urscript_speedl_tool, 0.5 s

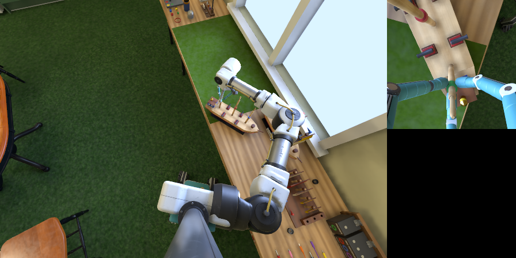R 183 988 593, 0 100 0, -100 0 -6, 12, tips 0 -11 201, 11 7 201, -11 7 201. Base. Camera 1192, 0 93 36, 100 0 0

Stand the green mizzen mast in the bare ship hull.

speedl(in_tool([-0.002, -0.003, 0.042, 0.00, 0.00, 0.00]), a=5)
rq_move(255)
set_thumb([0.000, 0.000, 0.000])
set_index([0.000, 0.000, 0.000])
set_middle([0.000, 0.000, 0.000])
set_base([0.000, 0.000, 0.000])
